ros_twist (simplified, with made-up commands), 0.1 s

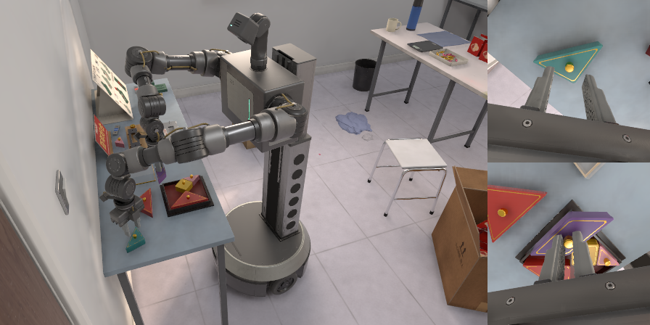R 481 -55 126, 0 0 -100, -65 -76 0, 12. L 669 172 79, 0 0 -100, -89 -46 0, 37. Base. Camera 742 1127 1096, -38 -68 -63, -87 49 0

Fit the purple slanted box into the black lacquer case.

right_twist: {linear: {x: -0.013, y: 0.216, z: -0.044}, angular: {x: 0.00, y: 0.00, z: 0.00}}
right_gripper: {position: 0.000}
left_twist: {linear: {x: 0.000, y: 0.000, z: 0.000}, angular: {x: 0.00, y: 0.00, z: 0.00}}
left_gripper: {position: 0.037}
cmd_vel: {linear: {x: 0.000, y: 0.000}, angular: {z: 0.00}}
